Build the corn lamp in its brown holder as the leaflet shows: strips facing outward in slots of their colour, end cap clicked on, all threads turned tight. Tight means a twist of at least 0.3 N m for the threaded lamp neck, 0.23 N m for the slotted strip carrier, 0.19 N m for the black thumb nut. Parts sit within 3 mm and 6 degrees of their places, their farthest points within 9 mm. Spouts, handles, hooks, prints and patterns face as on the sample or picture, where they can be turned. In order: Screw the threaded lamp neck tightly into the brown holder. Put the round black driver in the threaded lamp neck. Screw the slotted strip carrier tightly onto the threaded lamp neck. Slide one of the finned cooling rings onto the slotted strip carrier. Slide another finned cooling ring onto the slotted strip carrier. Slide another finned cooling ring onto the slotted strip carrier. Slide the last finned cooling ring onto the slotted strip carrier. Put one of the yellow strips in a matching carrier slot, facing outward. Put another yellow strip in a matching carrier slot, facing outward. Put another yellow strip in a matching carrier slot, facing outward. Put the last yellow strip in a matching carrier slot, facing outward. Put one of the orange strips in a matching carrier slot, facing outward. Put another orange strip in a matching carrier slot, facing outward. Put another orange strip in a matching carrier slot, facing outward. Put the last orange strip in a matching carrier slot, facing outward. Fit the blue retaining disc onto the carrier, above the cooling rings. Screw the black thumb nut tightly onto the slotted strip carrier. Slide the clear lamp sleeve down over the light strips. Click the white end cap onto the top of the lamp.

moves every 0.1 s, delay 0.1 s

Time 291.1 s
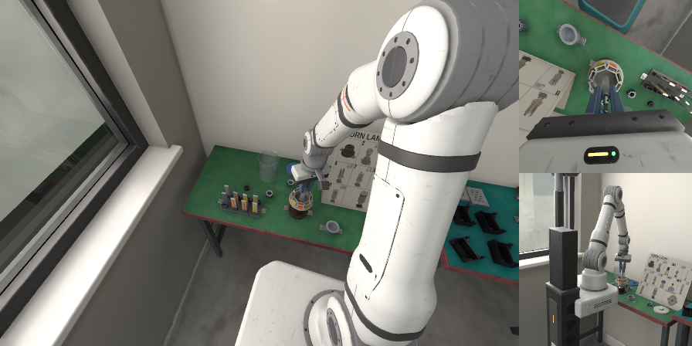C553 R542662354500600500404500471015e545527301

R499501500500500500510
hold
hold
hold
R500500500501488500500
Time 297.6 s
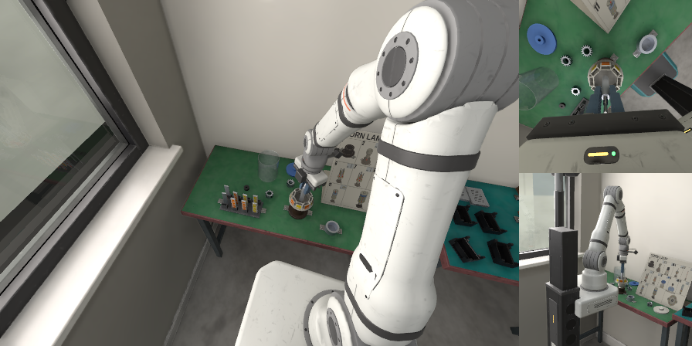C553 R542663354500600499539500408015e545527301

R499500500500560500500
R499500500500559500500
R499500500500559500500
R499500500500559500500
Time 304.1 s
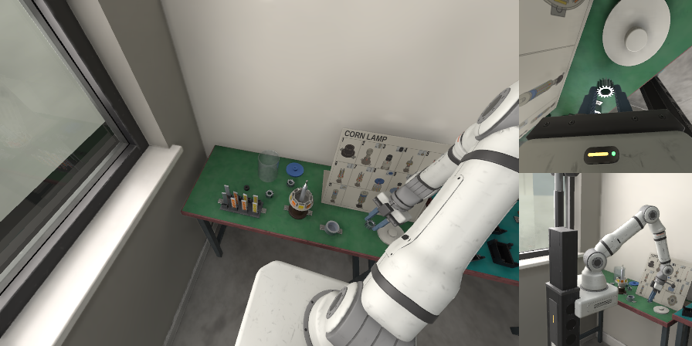C553 R605689335467593486537500407032e598550312

R474454515
R469458516
R465462518
R462465517
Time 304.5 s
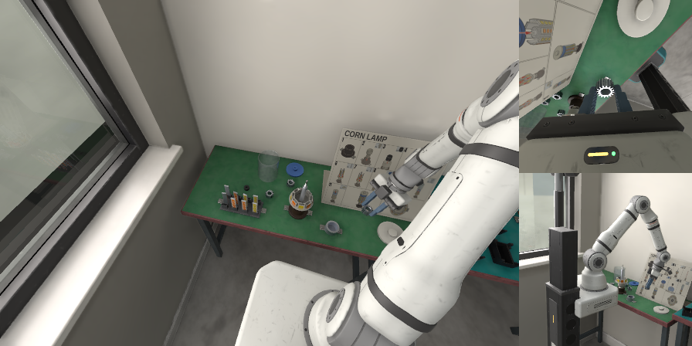C553 R596670340467594486538499407032e585538306

R459467517
R457469515
R456471514500499501500
R455473513
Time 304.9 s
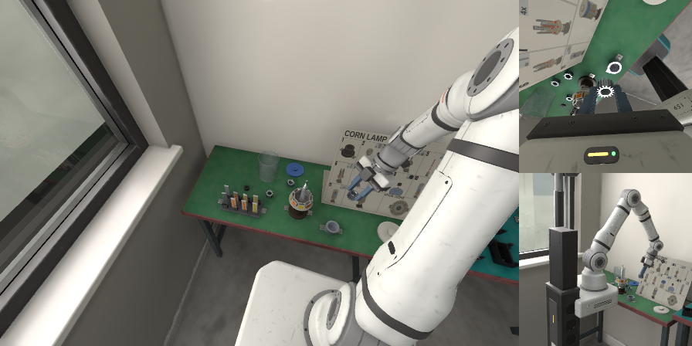C553 R579656347468594486537499407032e572530302

R453474513
R451476511
R451478508
R454483506
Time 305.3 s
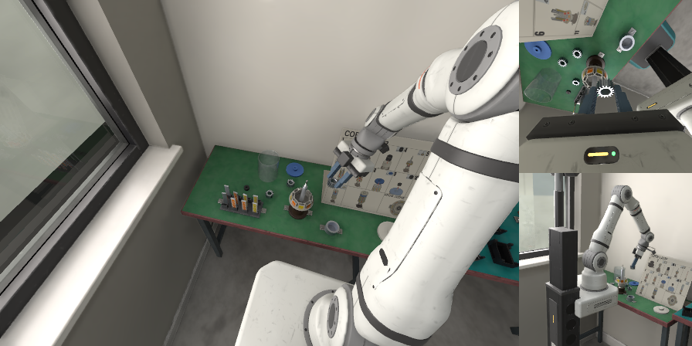C553 R560646352468593486538499408032e561526297

R459488504
R471497502
R484504500
R494505500
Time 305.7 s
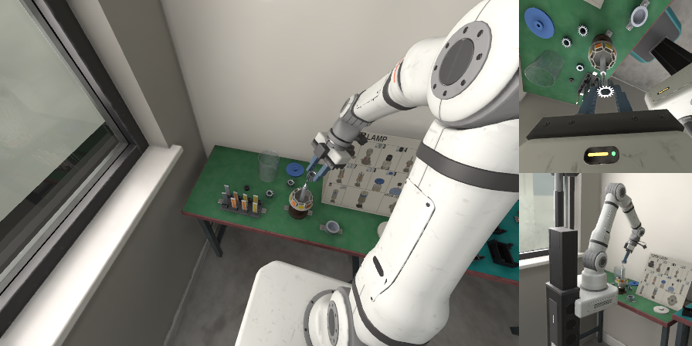C553 R544641354468593486539499408032e554524294

hold
hold
hold
R499502500
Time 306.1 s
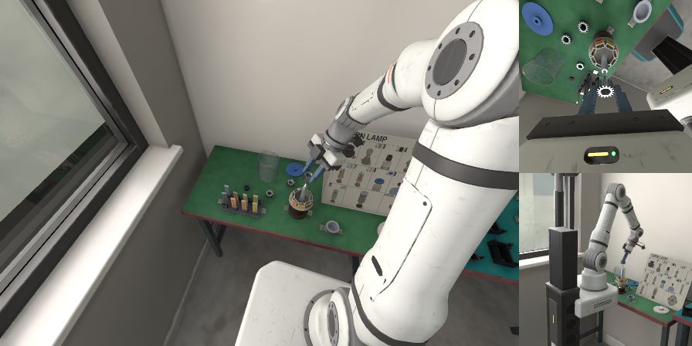C553 R542642354467593486538500408032e553524295

R498505499
R498512499
R500519500
R501527500
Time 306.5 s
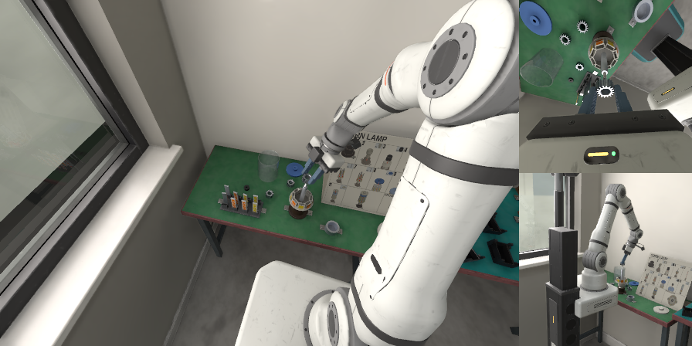C553 R541645354467593486538499408032e553524296

R500533500
R500536500
R500536500
R500535500
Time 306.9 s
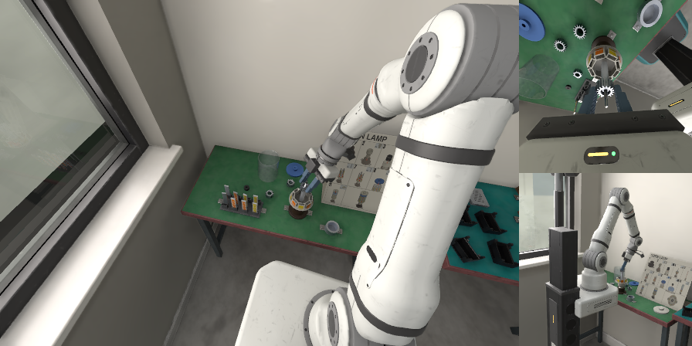C553 R541659354467593486538499408032e554529305

R500532499
R500526499
R500519499
R500510500
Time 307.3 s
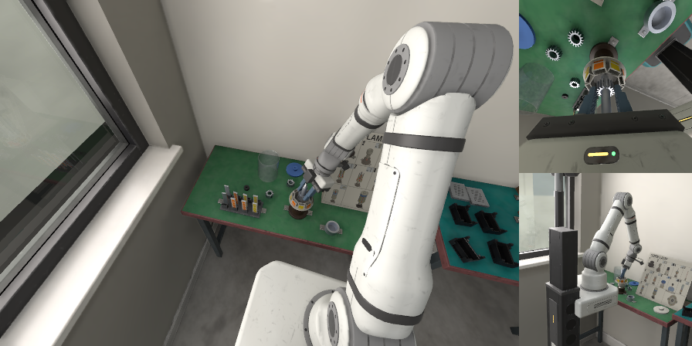C553 R541671354467593486538499408032e555536314

hold
hold
R500500500501500500510
hold
hold
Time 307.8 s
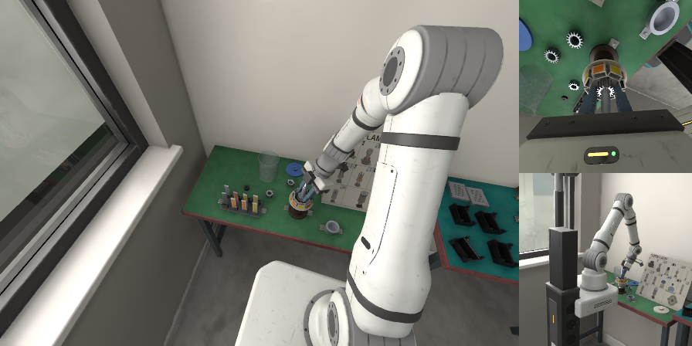C553 R541673354467593486538500408032e555537316

hold
hold
hold
R500488500
R500474500
